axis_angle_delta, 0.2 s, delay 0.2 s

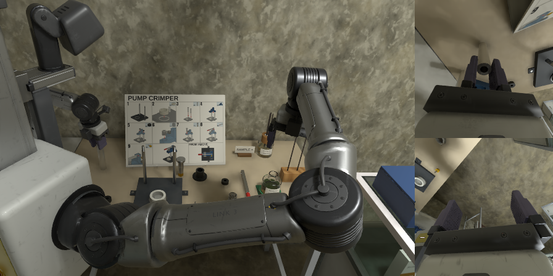R 445 -468 359, 0 0 -100, 0 -100 0, 94. L 463 239 124, 18 0 -98, 0 -100 0, 25. Base. Camera -232 -535 763, 78 35 -52, 44 -90 6

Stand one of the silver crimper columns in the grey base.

left position: 0.0 0.0 1.0; rotation: 0.46 0.86 0.21 0.1; gripper: 0.0
base: 0.0 0.0 0.0
